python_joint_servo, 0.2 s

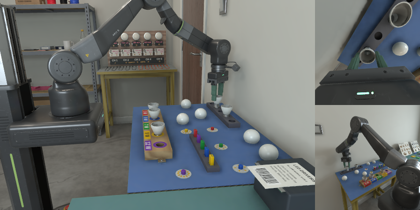R joints -15 60 58 0 62 65, 700 108 870, 0 0 -100, -76 -65 0, 46. Torso joints 472. Base. Camera 316 -899 1148, 10 95 -29, 99 -11 -2
arm.servo_j([-0.268, 1.055, 1.004, -0.001, 1.081, 1.135])
arm.gripper.move(0.046)
torso.move(0.472)
base.move(0.000, 0.000, 0.000)

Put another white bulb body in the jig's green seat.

arm.servo_j([-0.265, 0.998, 1.018, -0.001, 1.126, 1.132])
arm.gripper.move(0.042)
